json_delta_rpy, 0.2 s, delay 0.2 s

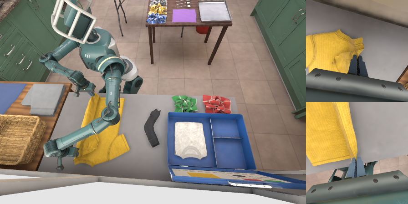R 247 149 869, 0 1 -100, 74 -68 -1, 3. L 517 465 868, 1 -1 -100, 75 -67 2, 4. Base. Camera 183 860 1725, -25 -39 -89, -78 62 -5

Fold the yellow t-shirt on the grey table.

{"right": {"grip": 0.00}, "left": {"grip": 0.01}, "base": {"forward": -27.1, "left": 24.6, "turn_left": 0.0}}
